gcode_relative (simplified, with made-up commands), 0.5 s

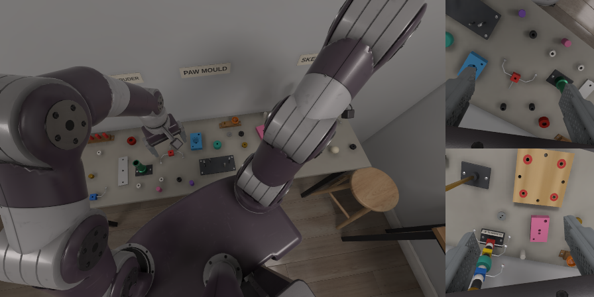R 173 -529 301, 0 0 -100, 0 100 0, 94. L 348 -43 298, 0 0 -100, 0 100 0, 94. Base. Camera -6 -36 889, 37 -23 -90, -53 -85 0

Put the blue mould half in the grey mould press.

T1 G91 G1 X11.1 Y14.7 Z-8.4 A0.1 B0.1 C-1.0 S76.0
T2 G91 G1 X-0.3 Y18.9 Z-6.2
